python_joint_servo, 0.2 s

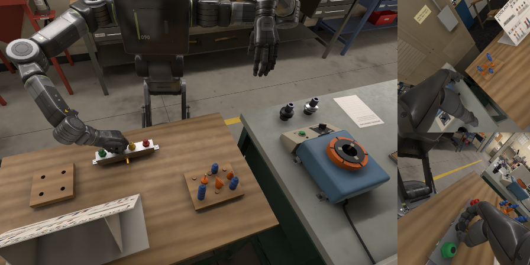R joints 80 37 -101 74 -54 68 89, 457 -158 899, -1 -1 -100, -42 91 0, 19, tips 15 30 124, 24 65 125, 6 64 125, -10 43 56, -22 42 51. L joints 103 86 -63 128 91 -93 41, 335 351 1223, 0 0 -100, -100 0 0, 96, tips 15 12 123, 21 -106 124, 4 -106 125, -13 -107 122, -28 -104 102. Torso joints 362. Base. Camera 967 97 1640, -62 9 -78, 7 100 6
right.servo_j([1.401, 0.654, -1.765, 1.297, -0.942, 1.184, 1.553])
right.gripper.move(0.019)
right.move_thumb(0.015, 0.030, 0.124)
right.move_index(0.024, 0.065, 0.125)
right.move_middle(0.006, 0.064, 0.125)
right.move_ring(-0.010, 0.043, 0.056)
right.move_little(-0.022, 0.042, 0.051)
left.servo_j([1.793, 1.504, -1.095, 2.228, 1.580, -1.626, 0.717])
left.gripper.move(0.096)
left.move_thumb(0.015, 0.012, 0.123)
left.move_index(0.021, -0.106, 0.124)
left.move_middle(0.004, -0.106, 0.125)
left.move_ring(-0.013, -0.107, 0.122)
left.move_little(-0.028, -0.104, 0.102)
torso.move(0.362)
base.move(0.000, 0.000, 0.000)

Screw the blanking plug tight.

right.servo_j([1.432, 0.799, -1.829, 1.530, -1.043, 0.818, 2.018])
right.gripper.move(0.004)
right.move_thumb(0.017, 0.048, 0.118)
right.move_index(0.022, 0.054, 0.122)
right.move_middle(0.006, 0.054, 0.122)
right.move_ring(-0.011, 0.043, 0.056)
